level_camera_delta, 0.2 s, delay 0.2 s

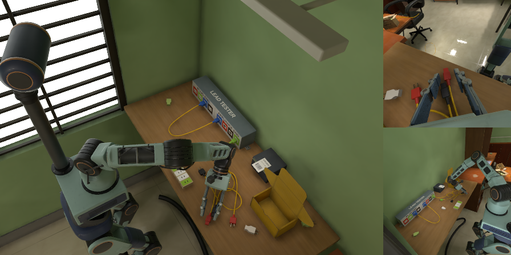R 94 1341 657, -22 75 -63, -94 0 33, 44. Base. Camera 1378, 1 76 64, 100 -1 0

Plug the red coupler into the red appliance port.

R501510500500501500500 B500500500
